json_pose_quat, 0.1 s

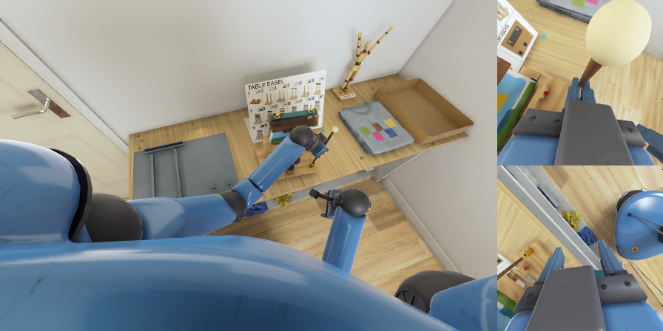R 360 -245 854, 25 -2 -97, -97 2 -25, 66. L 581 -196 926, 43 -53 -73, -78 -63 0, 8. Base. Camera 95 13 1558, 47 10 -88, 21 -98 0
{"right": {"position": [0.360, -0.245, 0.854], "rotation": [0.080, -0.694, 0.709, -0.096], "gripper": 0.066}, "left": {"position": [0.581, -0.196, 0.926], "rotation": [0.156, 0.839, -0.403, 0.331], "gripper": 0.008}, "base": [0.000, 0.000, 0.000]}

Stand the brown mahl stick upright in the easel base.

{"right": {"position": [0.360, -0.244, 0.854]}, "left": {"position": [0.581, -0.196, 0.924], "rotation": [0.159, 0.839, -0.402, 0.331], "gripper": 0.000}}
